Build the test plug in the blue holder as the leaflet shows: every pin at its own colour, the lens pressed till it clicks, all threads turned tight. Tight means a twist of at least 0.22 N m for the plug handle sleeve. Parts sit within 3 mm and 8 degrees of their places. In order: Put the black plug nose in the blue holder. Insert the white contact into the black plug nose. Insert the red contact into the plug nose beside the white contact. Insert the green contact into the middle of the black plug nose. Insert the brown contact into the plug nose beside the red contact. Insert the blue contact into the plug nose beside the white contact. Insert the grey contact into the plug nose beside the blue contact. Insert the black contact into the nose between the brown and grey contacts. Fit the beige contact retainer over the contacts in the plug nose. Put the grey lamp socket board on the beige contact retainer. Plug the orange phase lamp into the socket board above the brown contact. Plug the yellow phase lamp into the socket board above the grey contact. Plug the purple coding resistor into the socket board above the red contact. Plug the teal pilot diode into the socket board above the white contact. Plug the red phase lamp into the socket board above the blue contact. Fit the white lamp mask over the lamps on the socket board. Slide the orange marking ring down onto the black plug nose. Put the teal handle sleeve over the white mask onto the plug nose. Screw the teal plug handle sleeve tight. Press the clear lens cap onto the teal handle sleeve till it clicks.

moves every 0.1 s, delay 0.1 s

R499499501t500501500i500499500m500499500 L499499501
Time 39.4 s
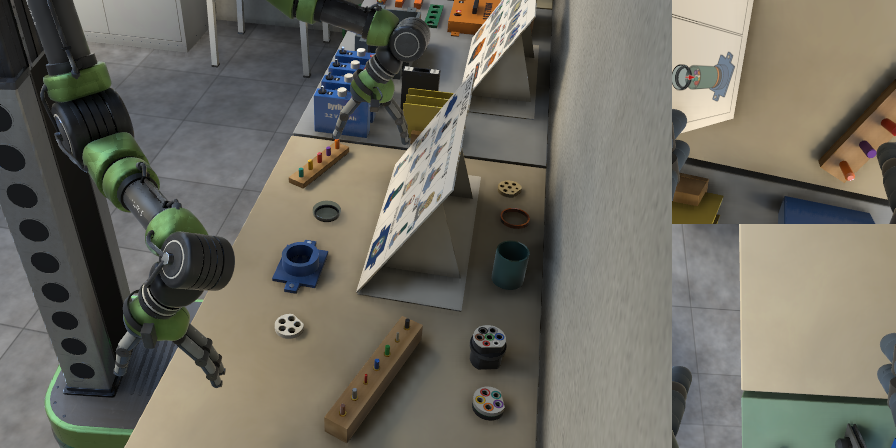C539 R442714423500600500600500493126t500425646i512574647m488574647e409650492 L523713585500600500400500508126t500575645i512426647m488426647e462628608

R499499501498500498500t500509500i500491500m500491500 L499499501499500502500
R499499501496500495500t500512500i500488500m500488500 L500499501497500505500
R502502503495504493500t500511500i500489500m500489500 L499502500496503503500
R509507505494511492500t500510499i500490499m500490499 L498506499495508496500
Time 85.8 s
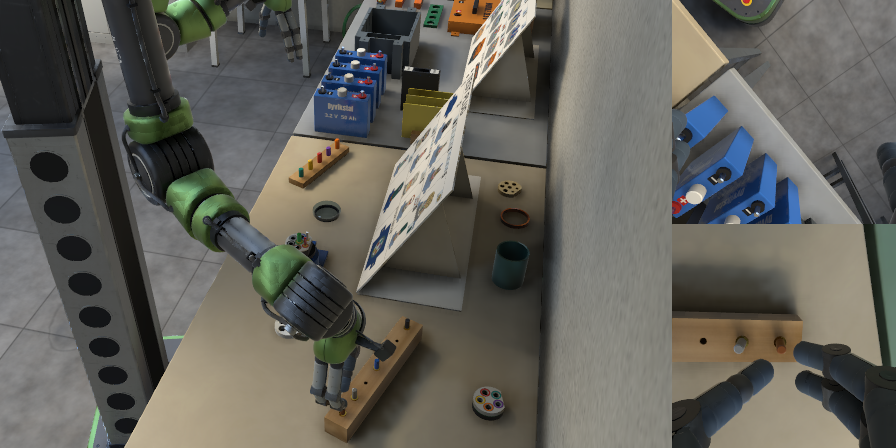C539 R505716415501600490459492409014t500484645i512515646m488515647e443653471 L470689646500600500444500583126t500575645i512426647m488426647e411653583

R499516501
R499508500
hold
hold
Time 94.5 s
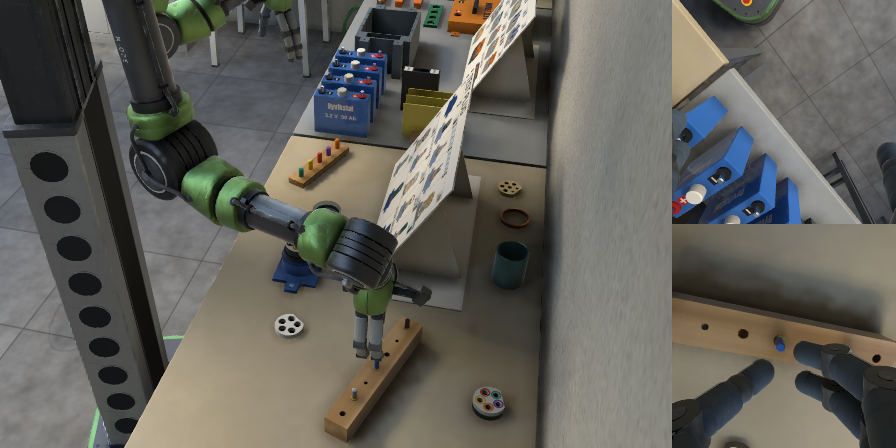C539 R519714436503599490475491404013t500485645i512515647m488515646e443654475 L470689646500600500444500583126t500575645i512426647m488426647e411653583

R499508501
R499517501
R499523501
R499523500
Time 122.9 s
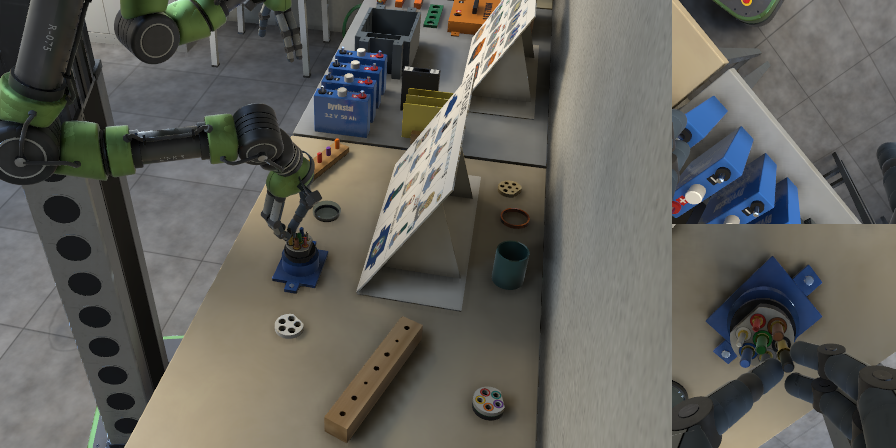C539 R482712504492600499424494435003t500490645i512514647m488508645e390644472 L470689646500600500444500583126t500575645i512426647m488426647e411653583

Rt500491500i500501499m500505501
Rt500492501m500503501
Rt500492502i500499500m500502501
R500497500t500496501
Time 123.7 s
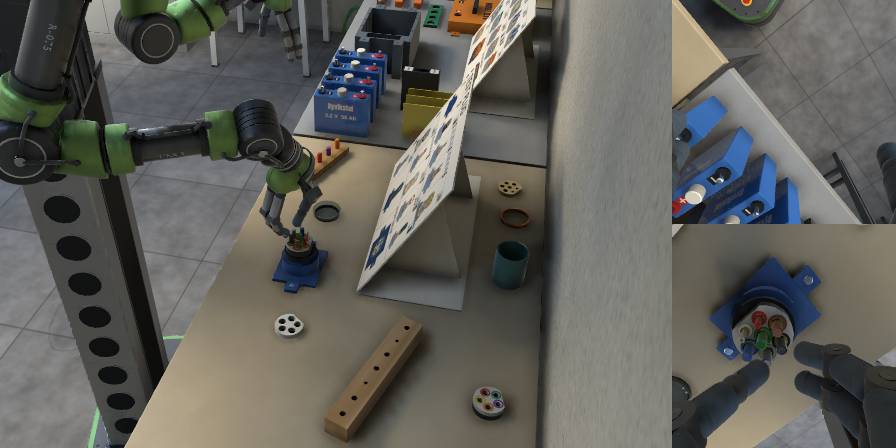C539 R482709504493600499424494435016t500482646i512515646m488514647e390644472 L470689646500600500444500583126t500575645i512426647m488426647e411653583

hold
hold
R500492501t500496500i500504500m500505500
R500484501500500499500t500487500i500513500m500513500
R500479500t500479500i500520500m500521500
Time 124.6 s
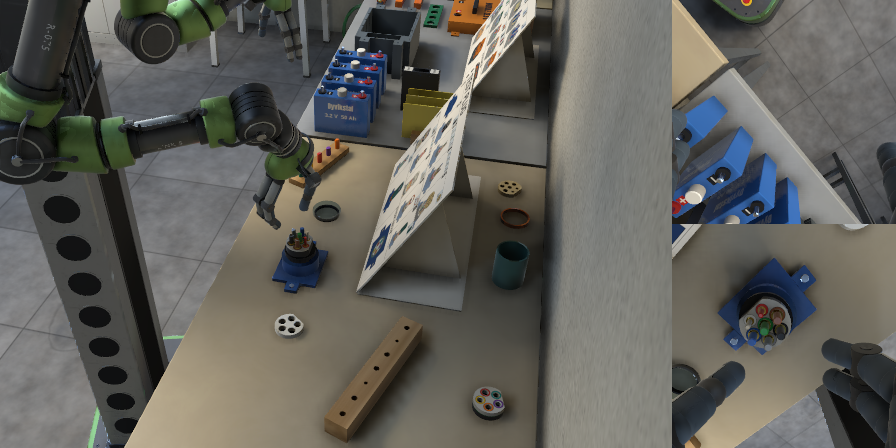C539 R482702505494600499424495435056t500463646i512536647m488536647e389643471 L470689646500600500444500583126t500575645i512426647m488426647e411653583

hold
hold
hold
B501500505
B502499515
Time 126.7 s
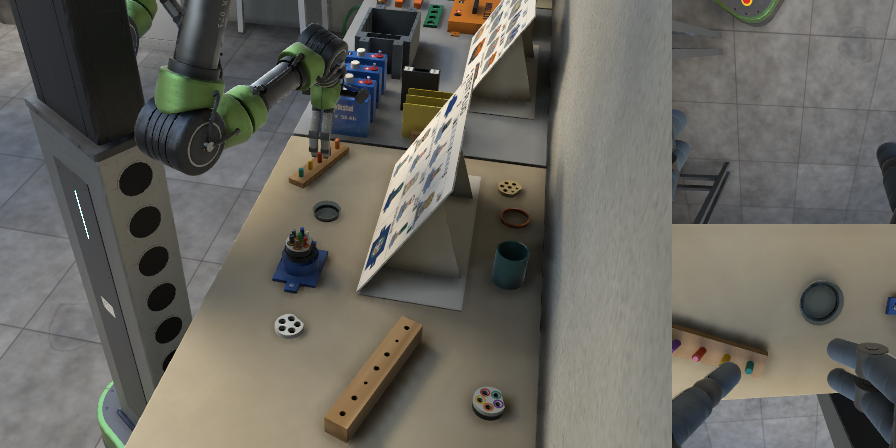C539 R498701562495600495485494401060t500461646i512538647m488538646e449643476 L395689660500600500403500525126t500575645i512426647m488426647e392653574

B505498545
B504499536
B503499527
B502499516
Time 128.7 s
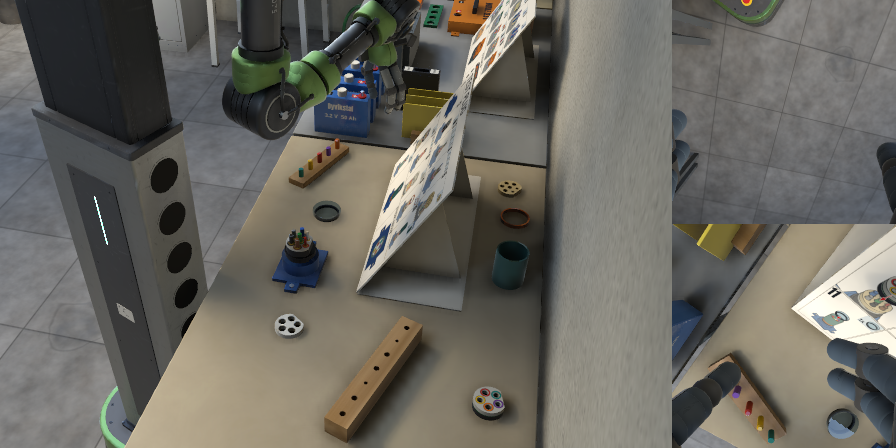C539 R532694592512599497553491415060t500461646i512538647m488538646e473654516 L377689656500600500400500509126t500575645i512426647m488426647e389653570

R573488522498471489500
R574489519498471489500
R575491514498472488500
R575493510498472488500
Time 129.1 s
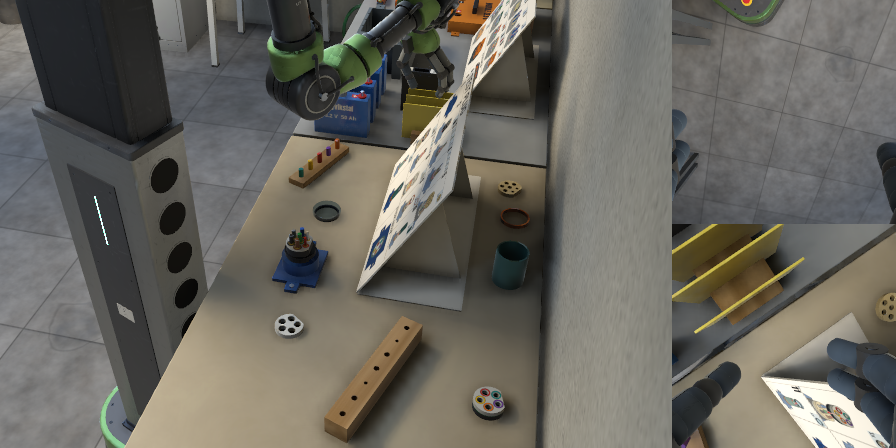C539 R556691599524597501576482437060t500461646i512538647m488538646e490654531 L377689656500600500400500509126t500575645i512426647m488426647e389653570

R576496504497472487500
R576498499496470486500
R574502491495467485500
R570506484493464485500
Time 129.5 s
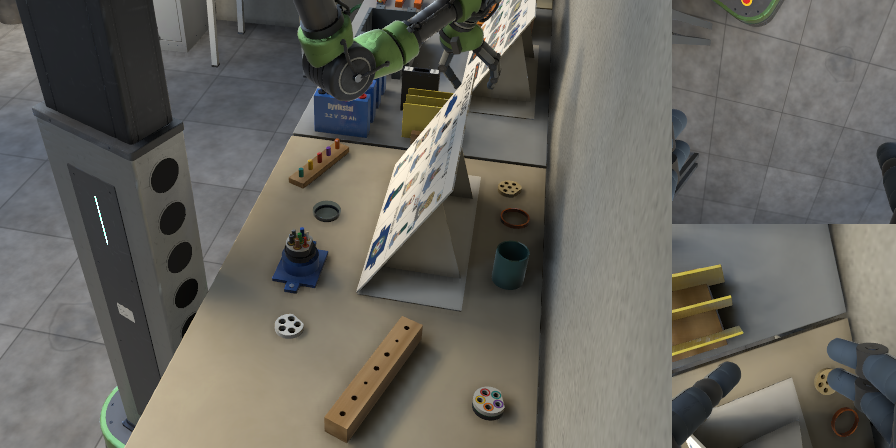C539 R581690601536593508588469465060t500461646i512538647m488538646e505650541 L377689655500600500400500509126t500575645i512426647m488426647e389653570

R559512475491461486500
R547517468488460488500
R532523462485459491500
R520527459483459495500
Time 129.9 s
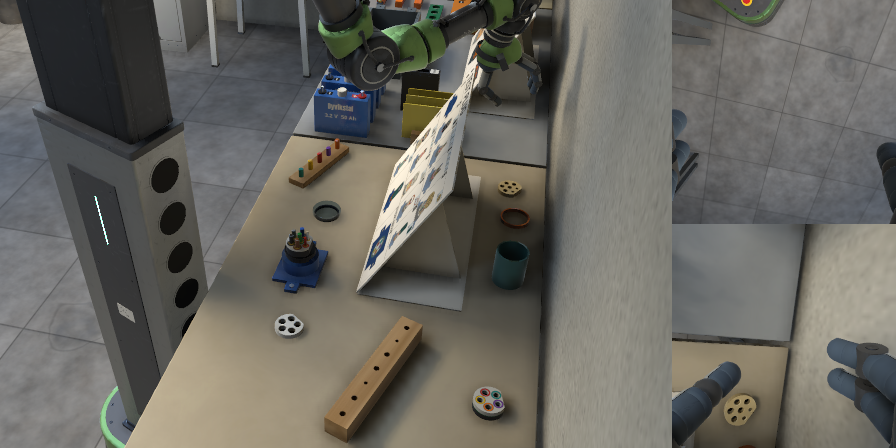C539 R601694593545588516588454507060t500461646i512538647m488538646e515646543 L378689655500600500400500509126t500575645i512426647m488426647e389653570

R508532457481459501500
R501536458480460506500
R495539461480461511500
R491540464480463515500
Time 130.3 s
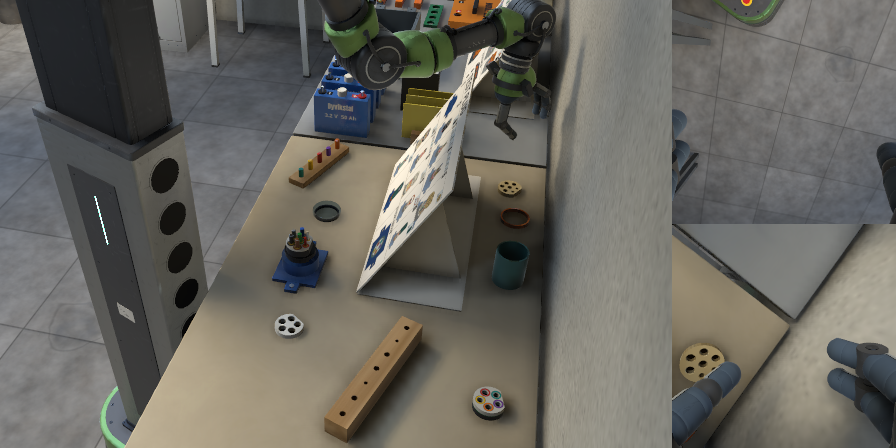C539 R604705579536592516575461554060t500461646i512538647m488538646e519645542 L377689655500600500400500509126t500575645i512426647m488426647e389653570

R487541466481464518500
R487539469482465520500
R487534475485470518500
R489526481489476515500
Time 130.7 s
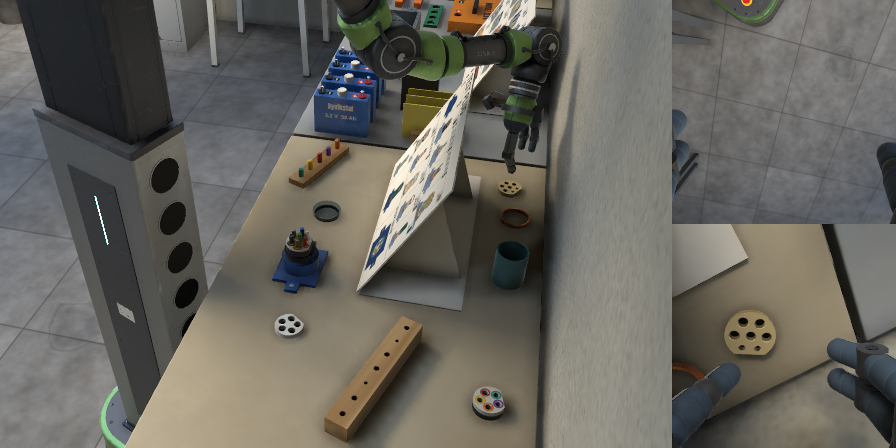C539 R600718569512599506551488585060t500461646i512538647m488538646e525641544 L378689655500600500400500509126t500575645i512426647m488426647e389653570

R492516489493485510500
hold
hold
hold
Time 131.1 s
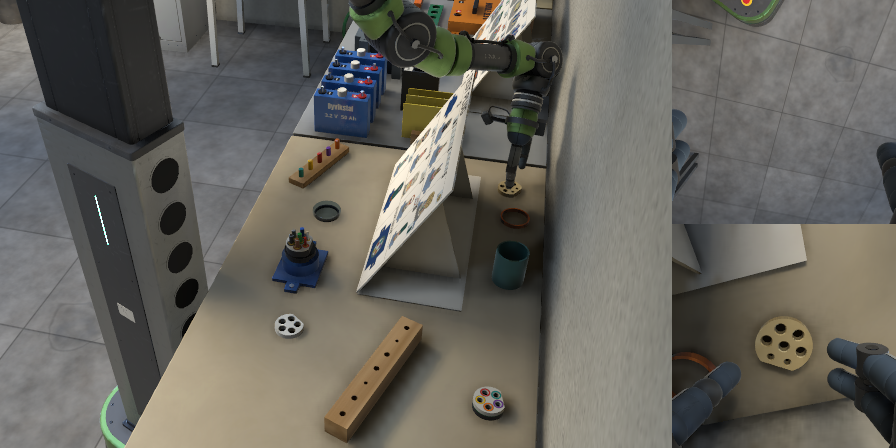C539 R598724565500600500536500593060t500461646i512538647m488538646e531636547 L378689655500600500400500509126t500575645i512426647m488426647e389653570

R499499499
hold
R499505499
R498516499
R497523499501501500500
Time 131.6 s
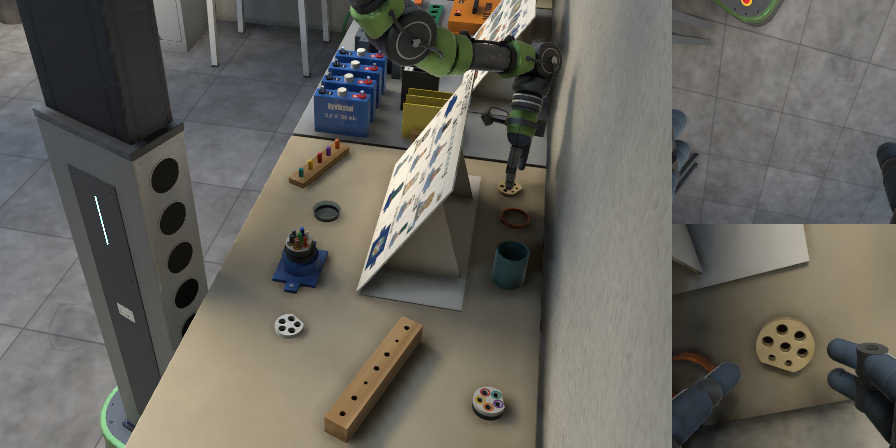C539 R598725565500600499536501593060t500461646i512538647m488538646e532636548 L377689655500600500400500509126t500575645i512426647m488426647e389653570

R498523499
R498518499
hold
hold
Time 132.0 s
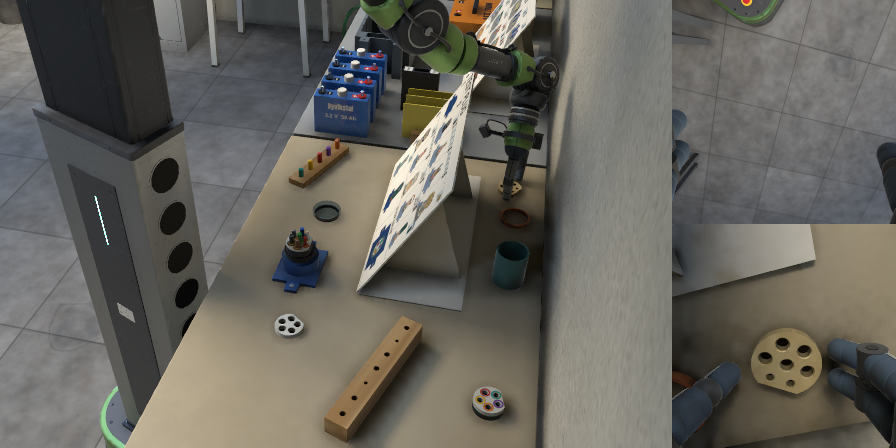C539 R597732565500600500537500593060t500461646i512538647m488538646e537632550 L378689655500600500400500509126t500575645i512426647m488426647e389653570

hold
hold
hold
Rt500504500i500496500m500496500
Rt500512500i500488500m500488500
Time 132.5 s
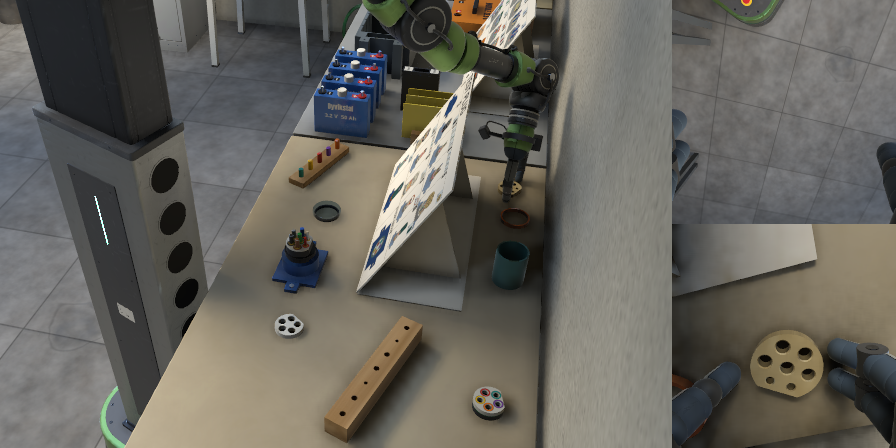C539 R597733565500600500537500593060t500461646i512538647m488538646e538630550 L377689655500600500400500509126t500575645i512426647m488426647e389653570

Rt500503500i500498500m500498500
Rt500507498i500495499m500495499
R498499500t500510498i500493499m500493499
R499493500i500492499
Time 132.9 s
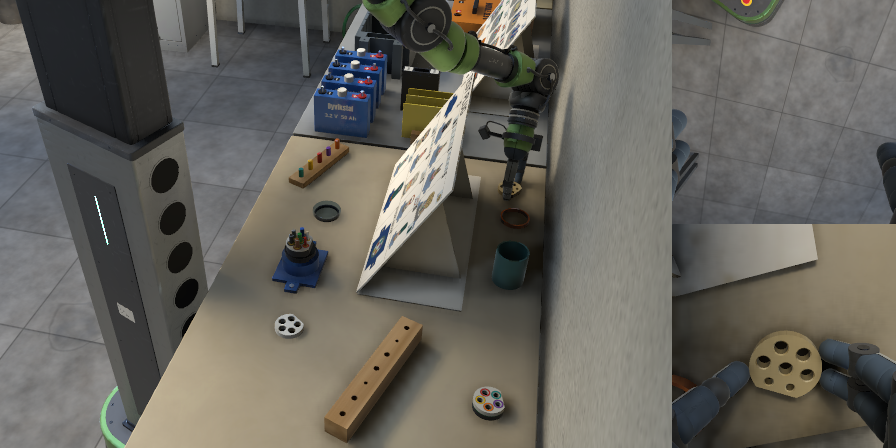C539 R597733565500600500537500593046t500468645i512532646m488532646e538630550 L377689655500600500400500509126t500575645i512426647m488426647e389653570

R499484499500499500500
R501472497500496499500i500493499m500493499
R502461494501493499500
R503448489502487499500
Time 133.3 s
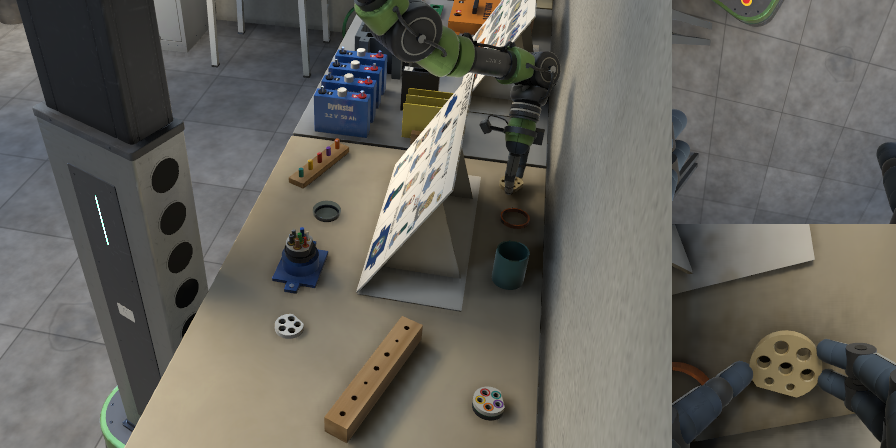C539 R598728564500600500535500594044t500470645i512530646m488530647e534634548 L378689655500600500400500509126t500575645i512426647m488426647e389653570

R503437484502481498500
R502429481502477497500
R499426480502475496500
R495424480502474495500
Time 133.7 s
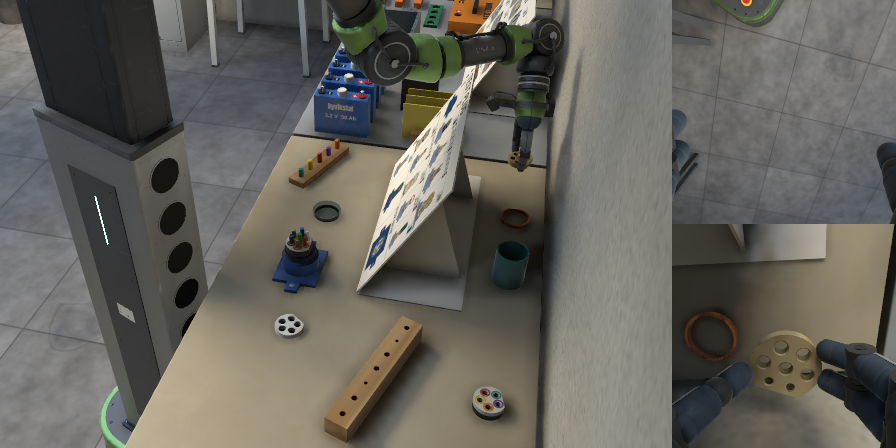C539 R599708560502600503515496599044t500469645i512530646m488530647e523643542 L378689655500600500400500509126t500575645i512426647m488426647e389653570

R490424480501474495500
R484425481501474494500
R477427483500474493500
R468430485499474492500
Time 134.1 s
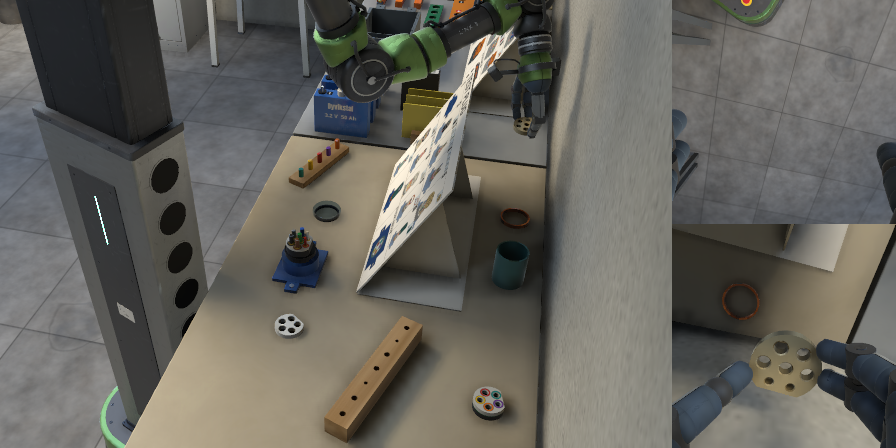C539 R596684554507600507486494599044t500469645i512530646m488530647e513648537 L378689655500600500400500509126t500575645i512426647m488426647e389653570

R459435487498475492500
R449443490497476492500
R441453493496477493500
R433469496495479495500
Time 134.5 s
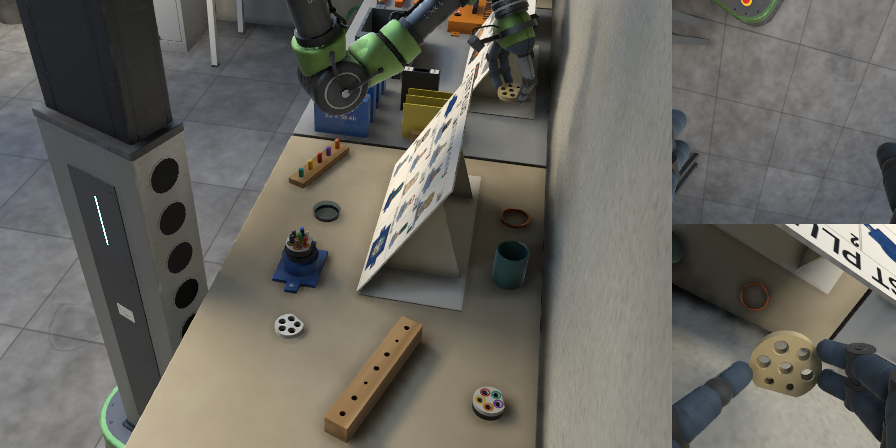C539 R584664550514599508459499591044t500469645i512530646m488530647e502652533 L378689655500600500400500509126t500575645i512426647m488426647e389653570

R428485499494481497500
R426503502494484500500
R428518504495486502500
R432532505496489504500
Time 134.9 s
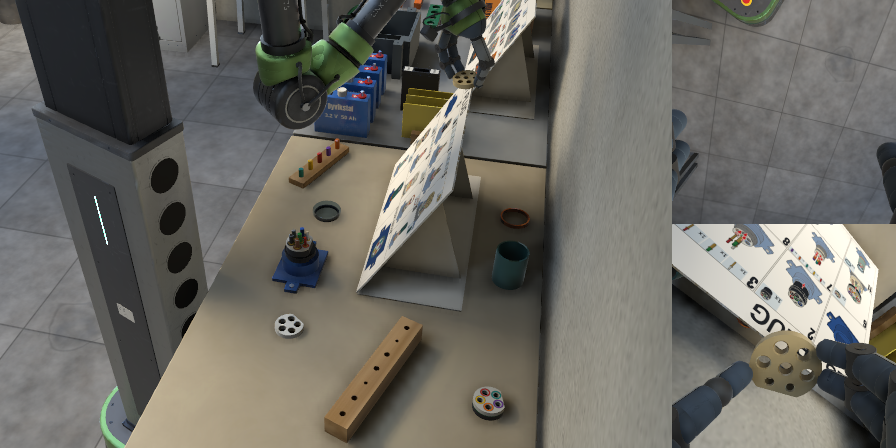C539 R561659550516599505442506581044t500469645i512530646m488530647e484655526 L377689655500600500400500509126t500575645i512426647m488426647e389653570

R437541505496490505500
R442548504497492506500
R446553504498492506500
R451558504499493507500
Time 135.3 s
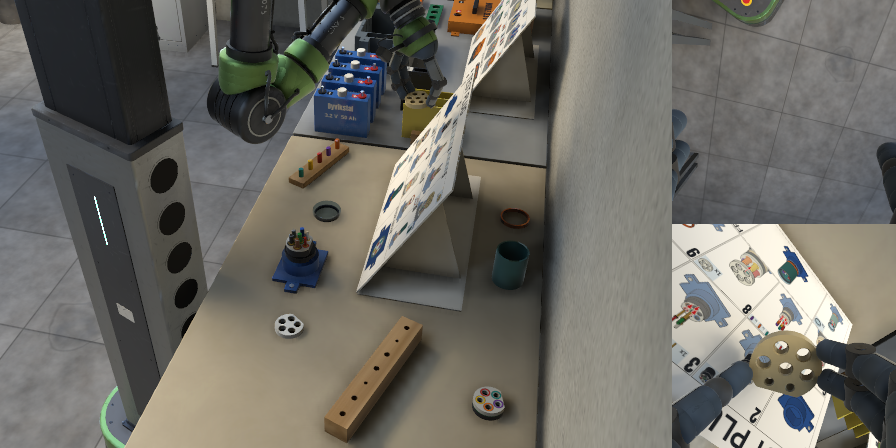C539 R541673552511599501433506574044t500469645i512530646m488530647e467653511 L377689655500600500400500509126t500575645i512426647m488426647e389653570

R454561503499493507500
R456562503499494507500
R459561503499494506500
R465553502500495505500
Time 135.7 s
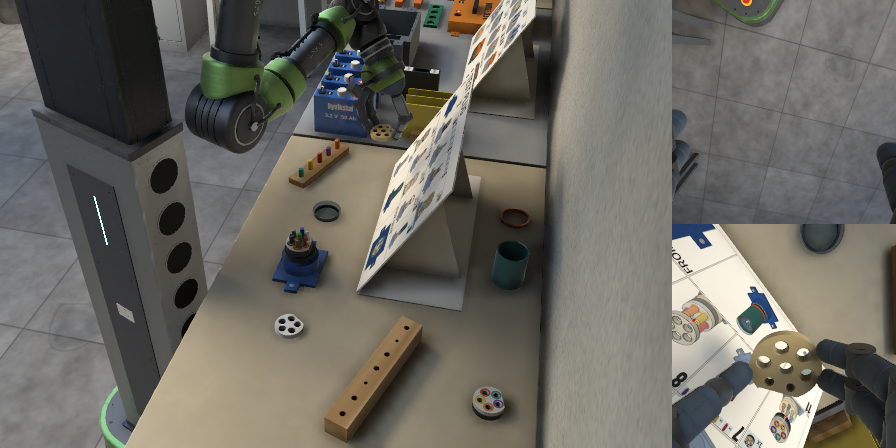C539 R525692554504600500427503569044t500469645i512530646m488530647e461649498 L377689655500600500400500509126t500575645i512426647m488426647e389653570

R473541501500496504500
R483526500
hold
hold
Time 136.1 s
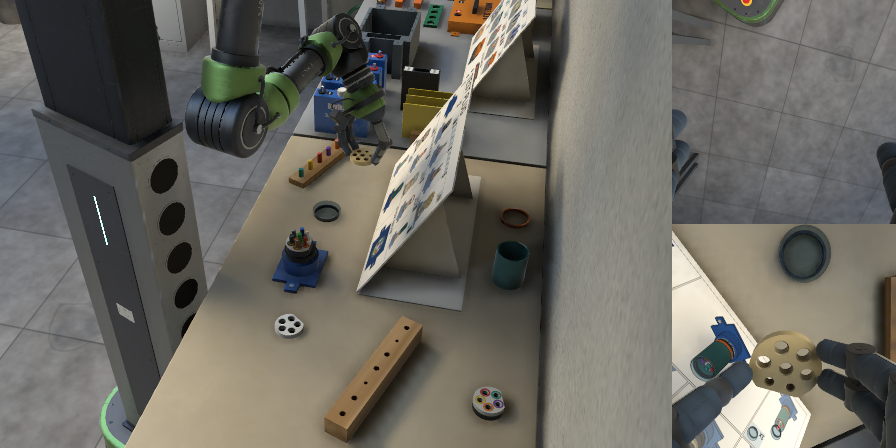C539 R517705554500600500424500566044t500469645i512530646m488530647e462647491 L377689655500600500400500509126t500575645i512426647m488426647e389653570

hold
R499500500
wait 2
B500501497
B499502489
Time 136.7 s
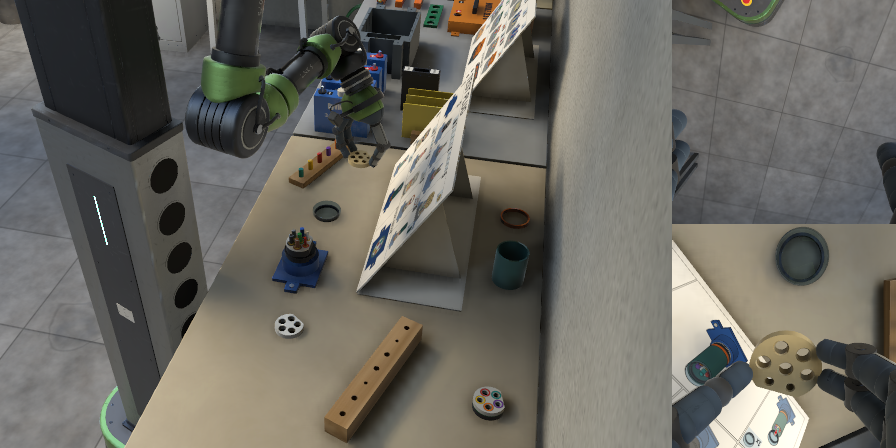C539 R517706555500600500424500565044t500469645i512530646m488530647e462647490 L377689655500600500400500509126t500575645i512426647m488426647e389653570

B497505476
B496507464
B495510453
B494511443
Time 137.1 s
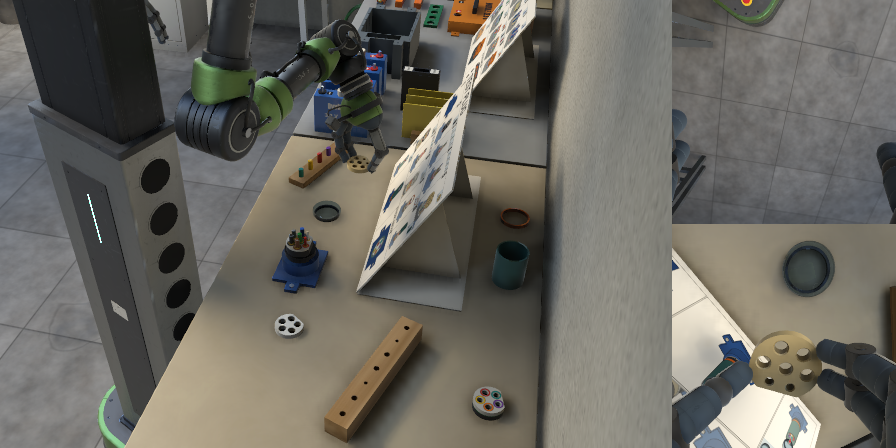C539 R516706549500600500429500570044t500469645i512530646m488530647e457647488 L383689659500600500401500515126t500575645i512426647m488426647e389653573

R499499500 B494513435
B493514430
B493515427
B493515425
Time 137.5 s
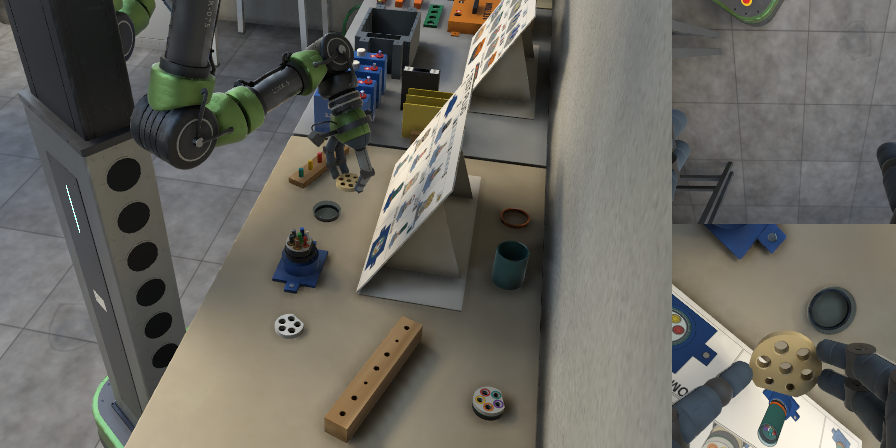C539 R509706532500600500444500583044t500469645i512530646m488530647e440647484 L401689665500600500406500534126t500575645i512426647m488426647e390653580

B493515425
B493515428
B493514433
B494512440
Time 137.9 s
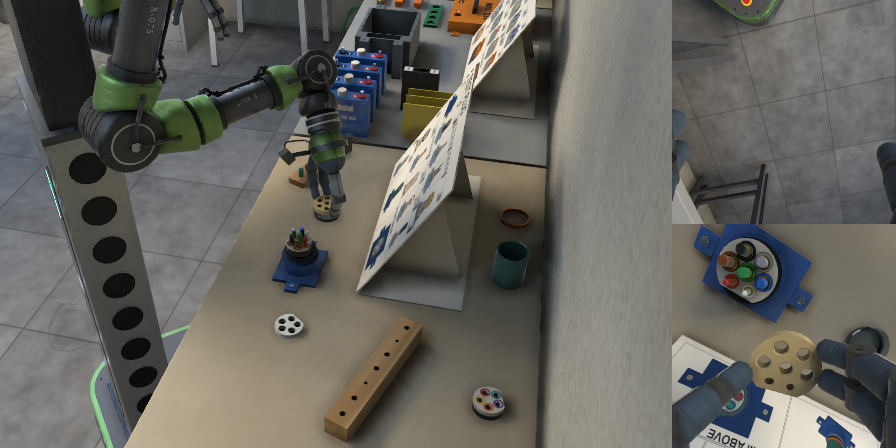C539 R498706515500600500464500593044t500469645i512530646m488530647e420647483 L422689669500600500416500554126t500575645i512426647m488426647e393653588

B495510449
B496508460
B497506471
B498503483
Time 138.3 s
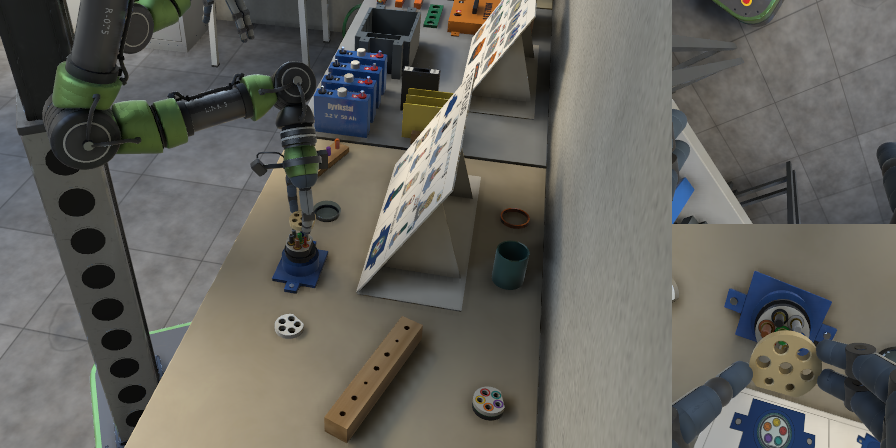C539 R488706504500600500479500598044t500469645i512530646m488530647e406647485 L438689669500600500426500567126t500575645i512426647m488426647e396653594

hold
hold
hold
hold
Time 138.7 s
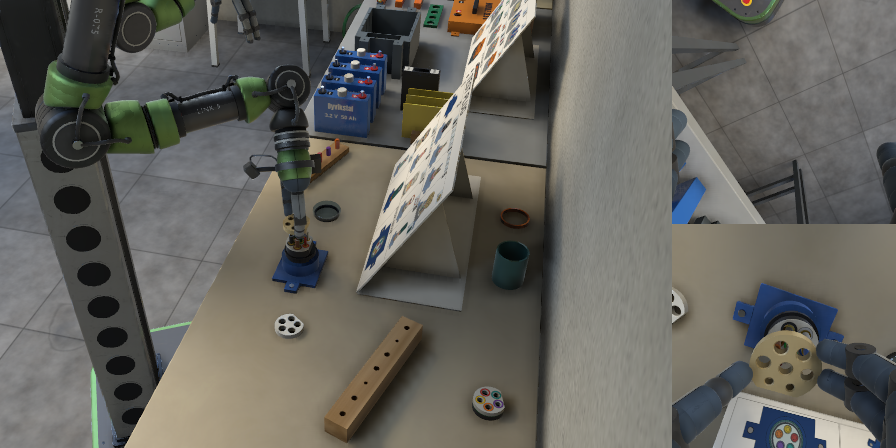C539 R486706502500600500482500598044t500469645i512530646m488530647e404647486 L441689668500600500428500569126t500575645i512426647m488426647e397653594

hold
hold
hold
hold
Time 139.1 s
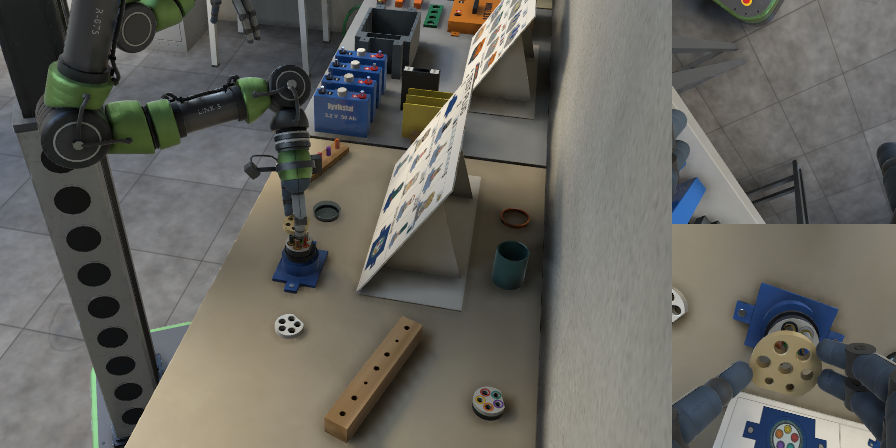C539 R486706502500600500482500598044t500469645i512530646m488530647e404647486 L441689668500600500428500569126t500575645i512426647m488426647e397653594

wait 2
R500502502500501500500
R501504504
R501507505500502499500
R501508504
R500509503
